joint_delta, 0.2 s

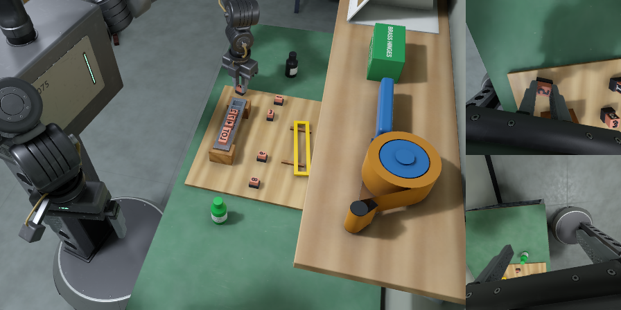R joints 153 35 -127 115 -74 45 -130, 429 -292 377, 1 0 -100, -94 -34 -1, 110. L joints 107 74 -125 123 -71 -7 36, 357 468 40, 0 0 -100, 98 -17 0, 22. Torso joints 749. Camera 846 -512 1070, -29 54 -79, 90 45 -3

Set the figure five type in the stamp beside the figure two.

R500501500501500500500500 L524505513515470519519478
